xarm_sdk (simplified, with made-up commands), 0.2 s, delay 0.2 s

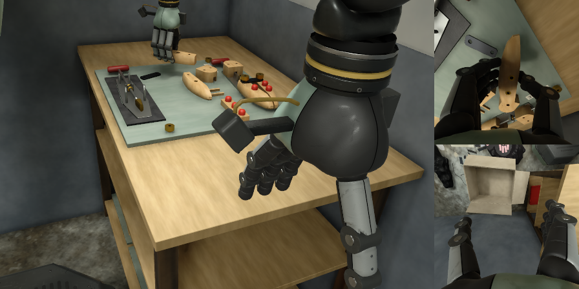R 375 -571 220, 0 0 -100, 0 100 0, 126, tips 0 -75 145, 23 74 147, 0 74 147, -23 74 147. L 535 327 73, 0 2 -100, 72 70 1, 27, tips 0 25 144, 23 -17 146, 0 -20 146, -23 -20 147. Base. Camera 182 -767 467, 38 76 -53, 91 -41 6
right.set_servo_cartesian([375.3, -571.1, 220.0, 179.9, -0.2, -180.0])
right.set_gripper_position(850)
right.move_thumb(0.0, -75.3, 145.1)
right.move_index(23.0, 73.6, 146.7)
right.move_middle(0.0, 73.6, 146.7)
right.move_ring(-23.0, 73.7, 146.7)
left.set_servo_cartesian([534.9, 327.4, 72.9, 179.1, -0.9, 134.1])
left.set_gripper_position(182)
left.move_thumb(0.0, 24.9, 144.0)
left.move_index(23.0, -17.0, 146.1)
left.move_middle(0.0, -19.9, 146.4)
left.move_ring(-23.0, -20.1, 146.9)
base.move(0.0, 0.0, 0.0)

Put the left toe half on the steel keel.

right.set_servo_cartesian([375.4, -570.5, 220.4, 179.9, -0.1, -180.0])
left.set_servo_cartesian([511.3, 274.8, 79.6, 179.9, -1.2, 88.6])
left.set_gripper_position(85)
left.move_thumb(0.0, -9.0, 126.9)
left.move_index(23.0, 0.7, 138.6)
left.move_middle(0.0, -0.1, 138.5)
left.move_ring(-23.0, 0.7, 139.0)
base.move(0.0, 0.1, 0.0)
